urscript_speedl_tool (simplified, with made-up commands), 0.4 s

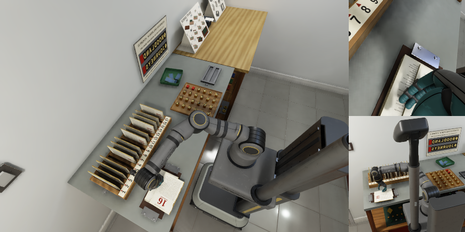R -131 842 194, -32 90 -29, 65 43 63, 22, tips 12 22 104, 17 56 106, 4 57 105. Base. Camera 887, -3 81 59, 100 4 0

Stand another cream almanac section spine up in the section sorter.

speedl(in_tool([-0.146, 0.072, -0.094, 0.69, 0.39, 0.49]), a=5)
rq_move(185)
set_thumb([0.000, 0.000, 0.000])
set_index([0.000, 0.000, 0.000])
set_middle([0.000, 0.000, 0.000])
set_base([0.000, 0.000, 0.000])
